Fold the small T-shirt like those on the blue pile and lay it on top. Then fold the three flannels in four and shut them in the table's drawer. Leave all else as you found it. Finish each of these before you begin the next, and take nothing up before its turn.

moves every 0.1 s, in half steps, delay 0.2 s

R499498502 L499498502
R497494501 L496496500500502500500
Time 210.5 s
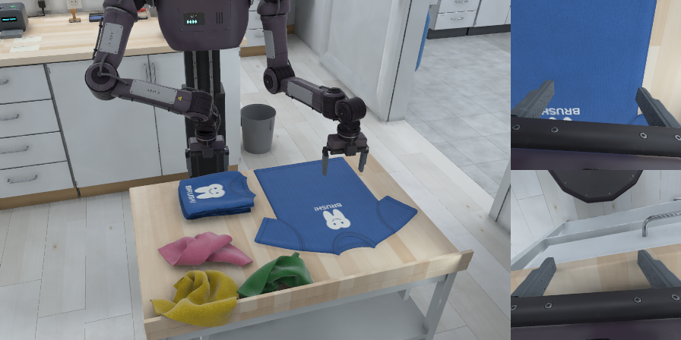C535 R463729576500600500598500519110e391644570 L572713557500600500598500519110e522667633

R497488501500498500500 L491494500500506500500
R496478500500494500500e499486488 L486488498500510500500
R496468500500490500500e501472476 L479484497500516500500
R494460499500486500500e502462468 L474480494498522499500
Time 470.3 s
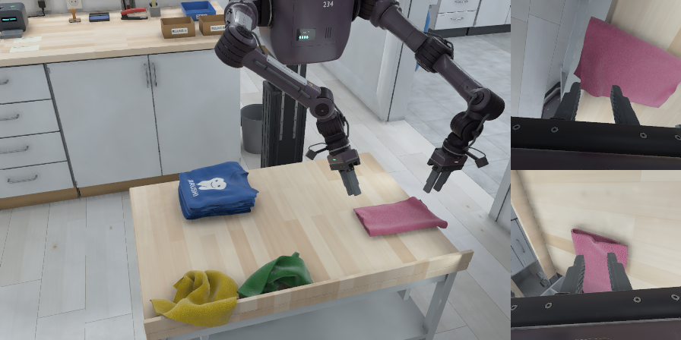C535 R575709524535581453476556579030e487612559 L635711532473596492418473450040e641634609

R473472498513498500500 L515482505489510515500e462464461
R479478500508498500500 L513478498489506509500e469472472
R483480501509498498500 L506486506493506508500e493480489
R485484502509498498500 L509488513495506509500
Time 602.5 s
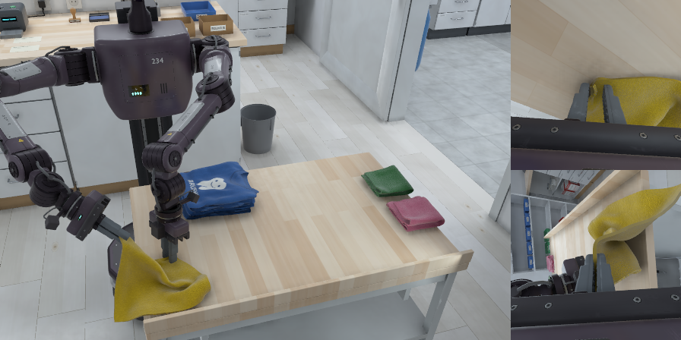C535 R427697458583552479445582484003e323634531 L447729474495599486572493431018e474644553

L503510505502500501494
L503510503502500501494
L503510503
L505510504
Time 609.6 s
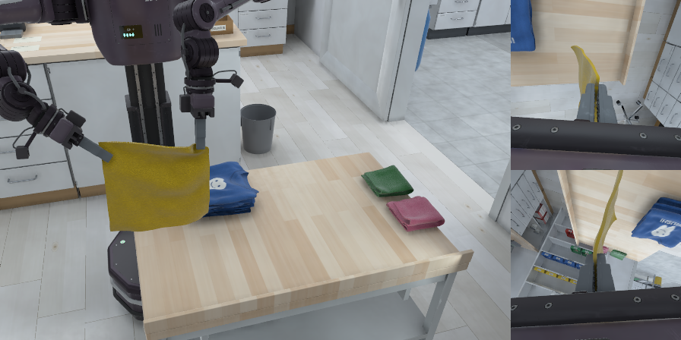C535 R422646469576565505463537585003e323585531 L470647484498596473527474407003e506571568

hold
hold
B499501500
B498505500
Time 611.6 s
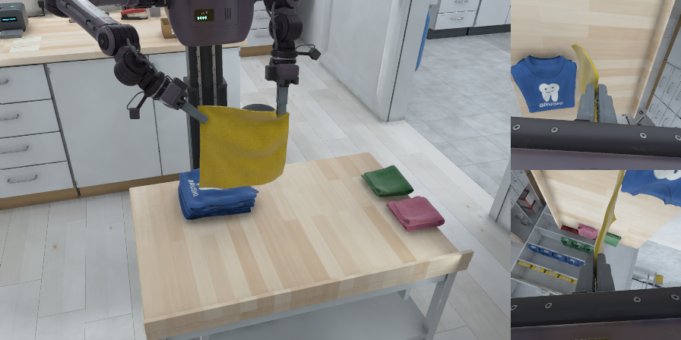C535 R473646517576565504463538585003e375585579 L522647531498596473526474407003e558571615

B470563499
B471561500
B472559499
B472556499
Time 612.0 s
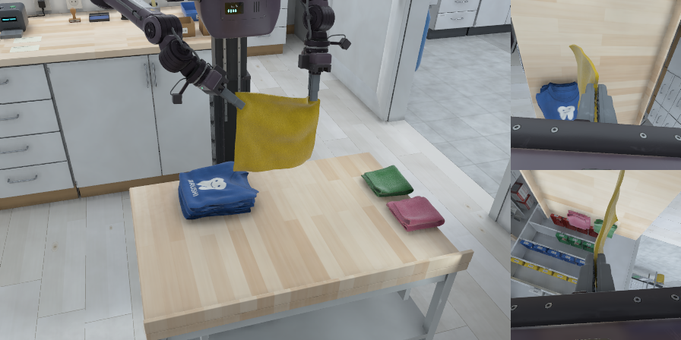C535 R496646537576565504464537585003e398585600 L545647551498596473526474407003e581571636

B474553499
B477549500
B479544499
B481539499
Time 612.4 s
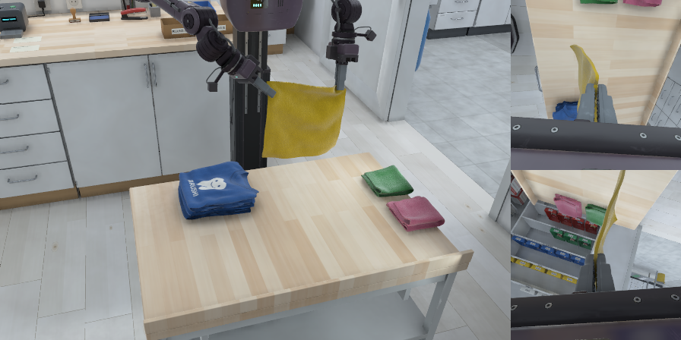C535 R517646556576565504464537585003e419585618 L565647570498596473526474407003e602571654

B484534500
B487528500
B489522500
B492516499
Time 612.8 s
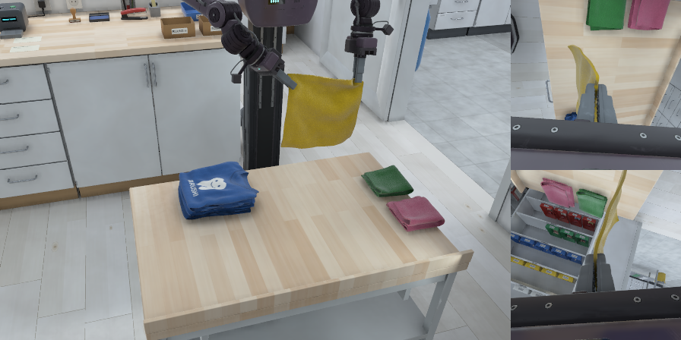C535 R533646570576565503464537585003e436585633 L582647584498596473526474407003e619571669

B495509500
hold
hold
hold
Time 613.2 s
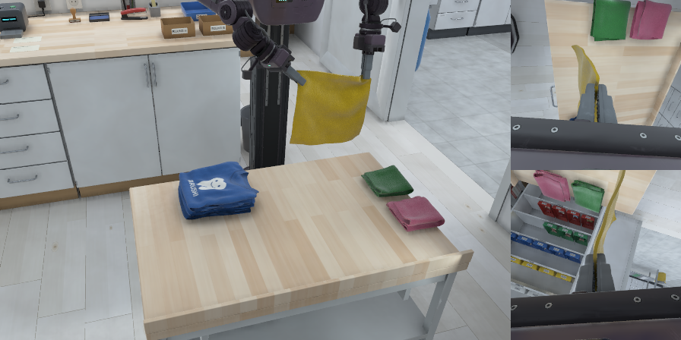C535 R538645575576565503464538585003e440585637 L587647588498596473526474407003e623571672

R499500504 L499500504
R502508507e507512496 L502508507e495514496
R504524507e507528496 L504524507e495530496
R503540505e510544495 L503540505e495546495
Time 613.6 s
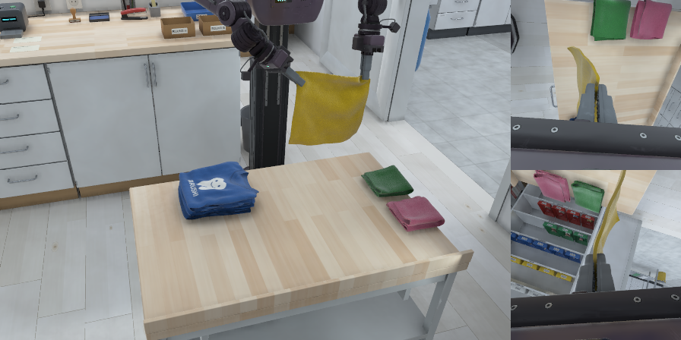C535 R537646574576565504464537585003e439586637 L585647588498596473526474407003e623572672

R502548501e510548495 L502550501e496550493
R500548500e508546494 L500550500e495548495
R499544502e507544496 L499544502e495544495
R501536504e507540496 L501536504e495540496
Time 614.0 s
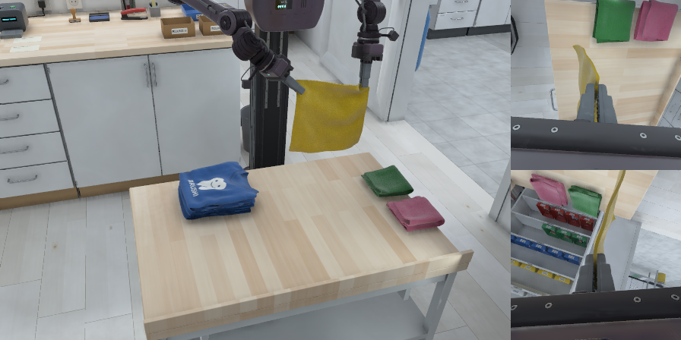C535 R537654574576565503464537585003e440593637 L586655588498596473526474407003e623579672

R500526506e507536498 L502526507e494538498
Re507524498 L503512505e494524498
L501500502
hold
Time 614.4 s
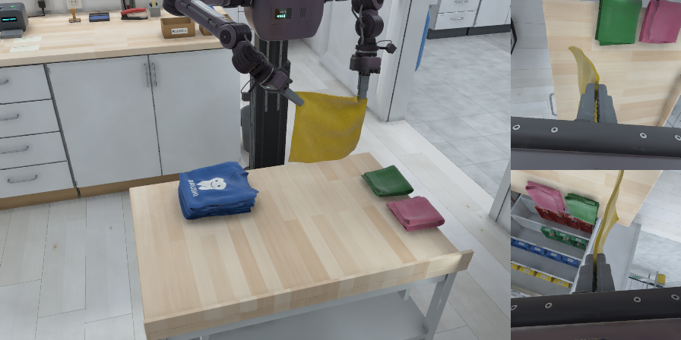C535 R537663574576565503464538585003e440602637 L586664588498596473526474407003e623588672

R501500502
hold
hold
hold
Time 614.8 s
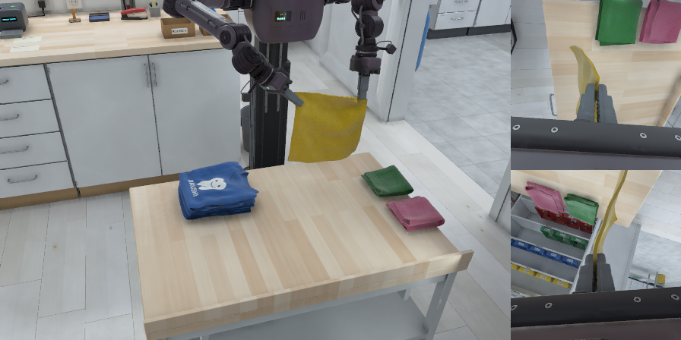C535 R537663574576565503464537585003e440603637 L586664588498596473526474407003e623589672

hold
hold
hold
hold
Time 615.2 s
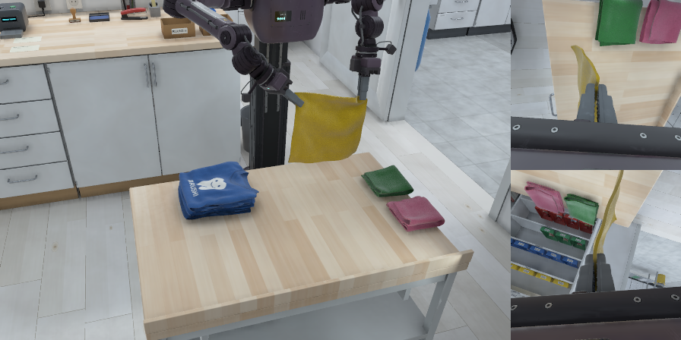C535 R537663574576565504464537585003e440603637 L586664588498596473526474407003e623589672

hold
hold
hold
hold
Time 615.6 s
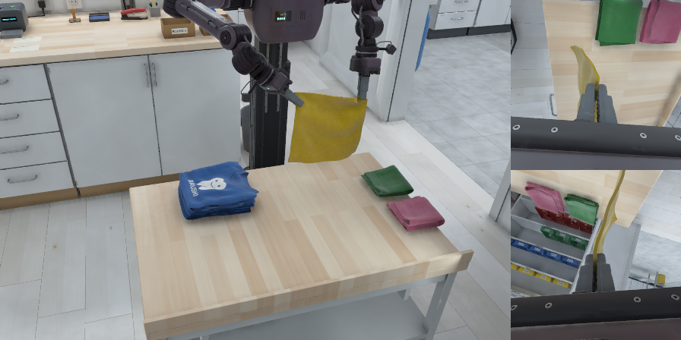C535 R537663574576565503464537585003e440603637 L586664588498596473526474407003e623589672

hold
hold
hold
hold
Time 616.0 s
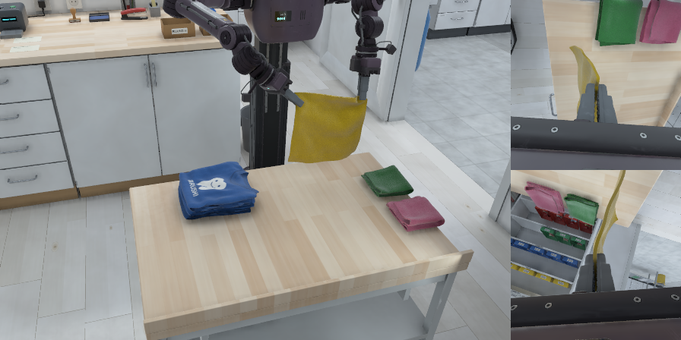C535 R537663574576565503464537585003e440603637 L586664588498596473526474407003e623589672

hold
hold
hold
hold
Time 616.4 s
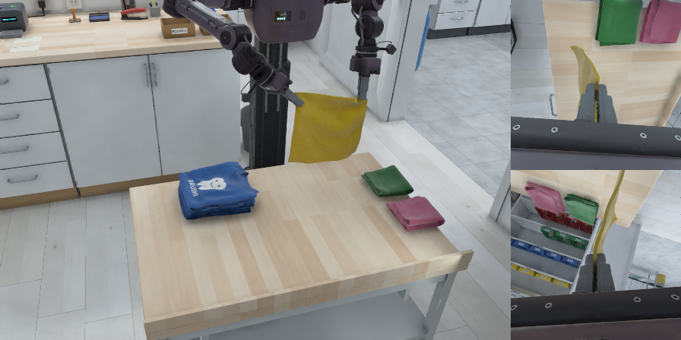C535 R537663574576565503464537585003e440603637 L586664588498596473526474407003e623589672

hold
hold
hold
hold
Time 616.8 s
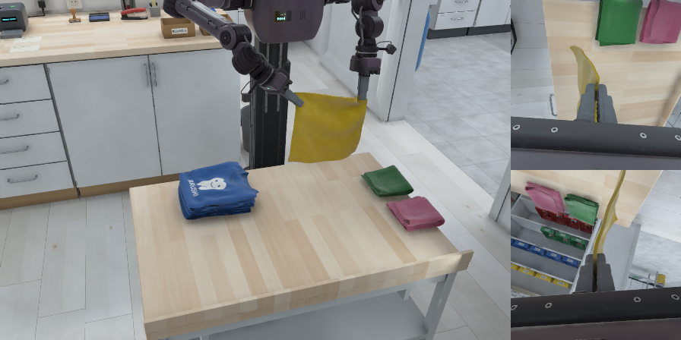C535 R537663574576565503464537585003e440603637 L586664588498596473526474407003e623589672

hold
R505500510 L505498510
R512500516 L512500516
R522500525 L522500525501500498500
R530502534 L529500535501498496500
R536504541500500500500 L537502544501498496500
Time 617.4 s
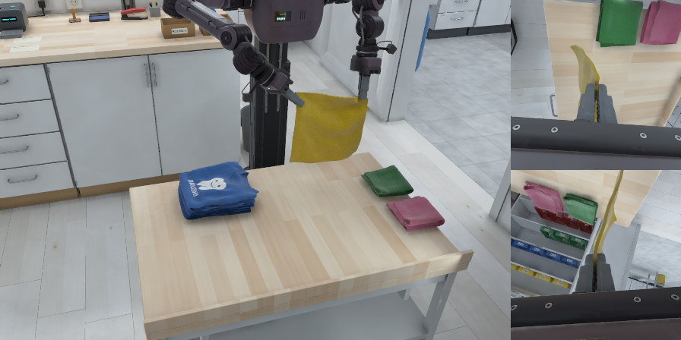C535 R539663576576565503464538585003e439603637 L587665590498596473526474407003e625588674

R541504547 L543502548501498496500
R544506550 L544502550502498494500e530486534
R545508552 L546504551e525478536
R543508552500498500500 L544506550501500496500
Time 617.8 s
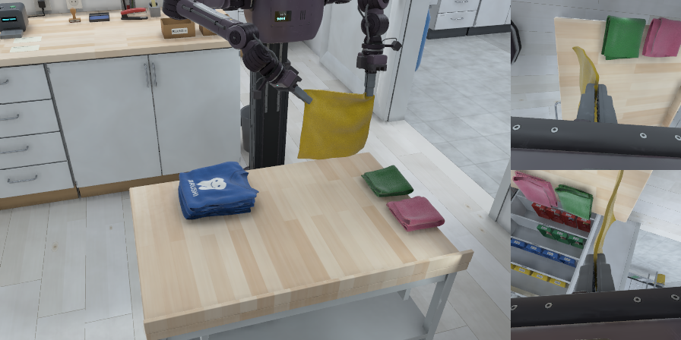C535 R546664583576565504464538585003e439604637 L594665597501596473526474407003e632588679

R540508549 L542506549502498494500
R536510541e517504490 L537506544
R531510536e513500491 L531506536501498496500
R521510527501500498500 L521506527
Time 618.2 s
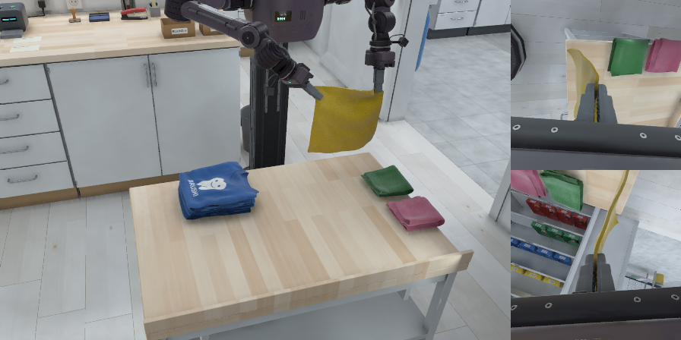C535 R556667595576565504463538585003e441606636 L605667609506596474527474407003e640586690

R512512518 L513506518
R506512508 L506508508
R501514502 L501512502
R499518498 L501518498501500498500
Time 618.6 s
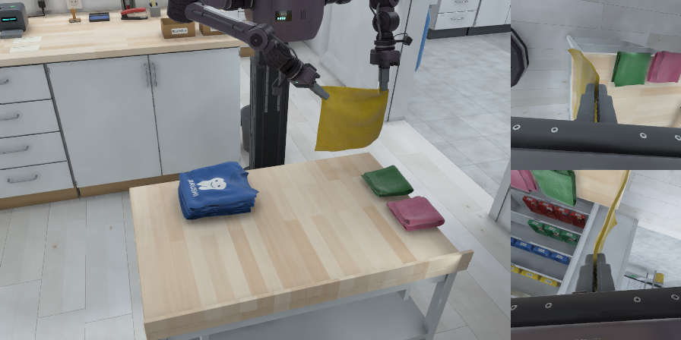C535 R561669600576565504463538585003e442607635 L609668614507597475527474407003e643587693

R499520496 L501520496
R501520496 L501522496
R502520494 L501522496
R502522492 L502522492
